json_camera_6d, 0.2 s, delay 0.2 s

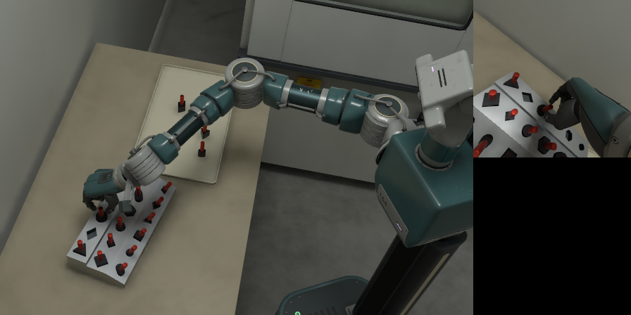R -337 126 1532, -14 60 78, -98 -20 -1, 11, tips 14 29 124, 15 65 126, 6 44 66, -10 41 59, -22 41 54. Base. Camera 2213, 10 -61 -79
{"arm": {"position": [-0.337, 0.126, 1.532], "rotation": [-0.151, 0.770, -0.620, -0.979, -0.202, -0.013], "gripper": 0.011, "thumb": [0.014, 0.029, 0.124], "index": [0.015, 0.065, 0.126], "middle": [0.006, 0.044, 0.066], "ring": [-0.010, 0.041, 0.059], "little": [-0.022, 0.041, 0.054]}, "base": [0.000, 0.000, 0.000]}

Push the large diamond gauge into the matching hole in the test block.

{"arm": {"position": [-0.325, 0.089, 1.518], "rotation": [-0.140, 0.771, -0.621, -0.981, -0.194, -0.019], "gripper": 0.011, "thumb": [0.015, 0.028, 0.124], "index": [0.015, 0.066, 0.126], "middle": [0.006, 0.043, 0.071], "ring": [-0.009, 0.039, 0.064], "little": [-0.022, 0.039, 0.059]}, "base": [0.000, 0.000, 0.000]}
